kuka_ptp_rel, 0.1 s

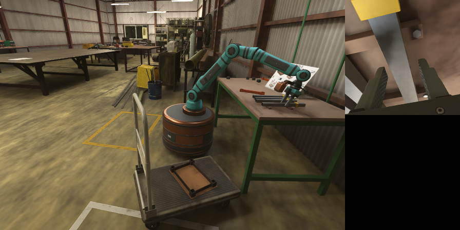R joints 40 33 76 -13 86 143, 678 -574 758, -34 0 -94, 0 -100 0, 47. Base. Camera -163 -1858 1214, -1 91 -40, 100 1 1

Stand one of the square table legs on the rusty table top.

PTP_REL {A1 0.00, A2 0.05, A3 0.16, A4 0.00, A5 -0.21, A6 0.04}
